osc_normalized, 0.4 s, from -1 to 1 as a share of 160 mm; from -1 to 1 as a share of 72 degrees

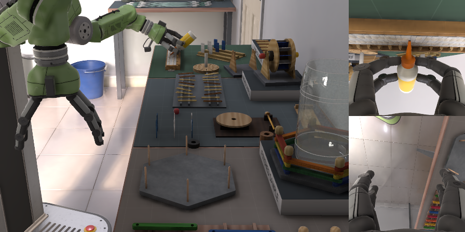R 461 -416 129, 0 0 -100, 89 45 0, 126, tips 18 -74 147, 18 74 147, -18 74 147, -18 -74 147. L 343 614 51, 82 30 -49, -35 94 0, 17, tips 19 18 130, 18 -15 129, -18 -23 129, -18 25 129. Base. Camera 951 -1079 503, -33 86 -39, 93 35 -1

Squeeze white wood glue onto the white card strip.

[0.000, 0.002, 0.001, 0.000, 0.000, 0.000, -1.00, 0.000, 0.000, 0.000, 0.000, 0.000, 0.000, 0.000, 0.000, 0.000, 0.000, 0.000, 0.000, 0.002, 0.005, 0.142, 0.000, 0.000, 0.000, 0.96, 0.000, 0.000, 0.000, 0.000, 0.000, 0.000, 0.000, 0.000, 0.000, 0.000, 0.000, 0.000, 0.000, 0.000, 0.000]
